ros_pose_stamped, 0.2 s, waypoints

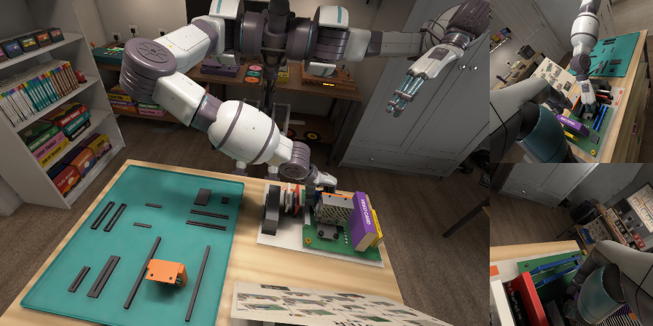R 516 243 60, 21 20 -96, -52 85 6, 0, tips 20 43 153, 24 73 155, 9 55 85. L 331 428 385, 0 0 -100, -77 64 0, 119, tips 21 12 152, 34 -127 155, 9 -129 155. Base. Camera 1056 16 694, -74 -7 -67, -15 99 7
right_pose: {position: {x: 0.5159, y: 0.2425, z: 0.0596}, orientation: {x: -0.266, y: 0.953, z: 0.067, w: 0.128}}
right_gripper: {position: 0.0001}
right_thumb: {thumb_x: 0.0201, thumb_y: 0.0433, thumb_z: 0.1528}
right_index: {index_x: 0.0240, index_y: 0.0732, index_z: 0.1547}
right_middle: {middle_x: 0.0087, middle_y: 0.0545, middle_z: 0.0854}
left_pose: {position: {x: 0.3308, y: 0.4284, z: 0.3851}, orientation: {x: -0.423, y: 0.906, z: -0.002, w: 0.000}}
left_gripper: {position: 0.1190}
left_thumb: {thumb_x: 0.0210, thumb_y: 0.0121, thumb_z: 0.1524}
left_index: {index_x: 0.0338, index_y: -0.1267, index_z: 0.1547}
left_middle: {middle_x: 0.0086, middle_y: -0.1285, middle_z: 0.1546}
base: {forward: 0.0000, left: 0.0000, turn_left: 0.000}

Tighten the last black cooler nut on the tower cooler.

right_pose: {position: {x: 0.5156, y: 0.2445, z: 0.0596}, orientation: {x: -0.228, y: 0.963, z: 0.062, w: 0.130}}
right_gripper: {position: 0.0006}
right_thumb: {thumb_x: 0.0227, thumb_y: 0.0605, thumb_z: 0.1475}
right_index: {index_x: 0.0270, index_y: 0.0562, index_z: 0.1487}
right_middle: {middle_x: 0.0087, middle_y: 0.0545, middle_z: 0.0825}
left_pose: {position: {x: 0.3304, y: 0.4287, z: 0.3852}, orientation: {x: -0.422, y: 0.906, z: -0.003, w: 0.000}}
left_thumb: {thumb_x: 0.0220, thumb_y: 0.0125, thumb_z: 0.1528}
left_index: {index_x: 0.0339, index_y: -0.1283, index_z: 0.1548}
left_middle: {middle_x: 0.0086, middle_y: -0.1291, middle_z: 0.1546}
base: {forward: 0.0001, left: 0.0001, turn_left: 0.000}
